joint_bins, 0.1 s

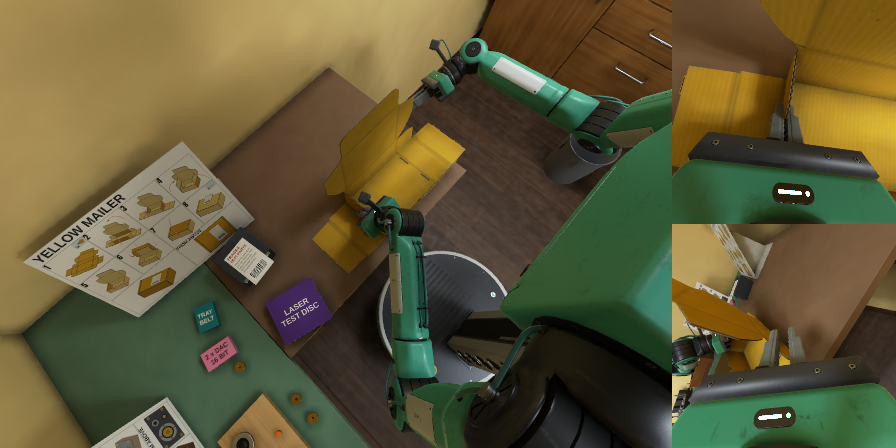R joints 8 28 -6 81 94 -72 -41, 566 -264 899, 28 87 -41, 60 -49 -63, 14. L joints -2 11 -44 105 -21 -70 50, 459 51 829, 61 0 -79, 1 -100 0, 3. Torso joints 811. Base. Camera 267 288 1694, 24 -18 -95, -72 -70 -6

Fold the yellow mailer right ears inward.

131 130 122 130 117 129 152 32 128 128 128 128 128 128 128 0 128 128 128 128
